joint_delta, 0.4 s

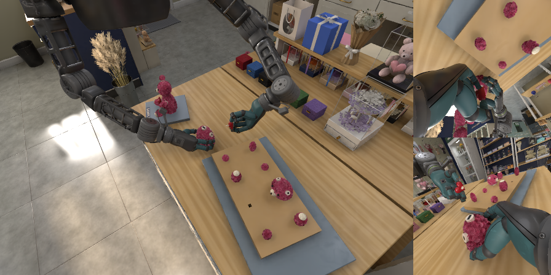R joints 17 4 -56 73 71 -32 2, 363 210 37, -45 68 -58, 83 55 1, 75, tips 15 2 124, 25 92 126, 6 94 125, -10 43 55. L joints -6 44 1 91 96 -89 92, 405 304 138, 4 -100 -2, 10 -2 99, 17, tips 17 -24 106, 17 -67 108, 6 -44 71, -10 -40 62. Torso joints 439. Base. Camera 929 211 729, -63 1 -78, 13 99 -9

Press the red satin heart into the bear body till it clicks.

R498500500497503503491485t500556485i497470497m500471495r500500500 L426501523541526508657499t500499500i500501500m500500501r500500500 B500500500
